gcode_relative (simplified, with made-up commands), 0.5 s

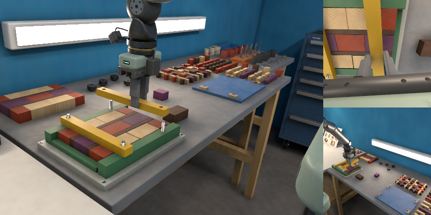R 520 195 100, 1 1 -100, 11 -99 0, 23. Base. Camera 100 683 351, 54 -75 -38, -79 -60 7

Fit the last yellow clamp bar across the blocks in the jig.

G91 G1 X-14.6 Y-0.5 Z-4.6 A-0.1 B0.1 C-5.0 S0.0
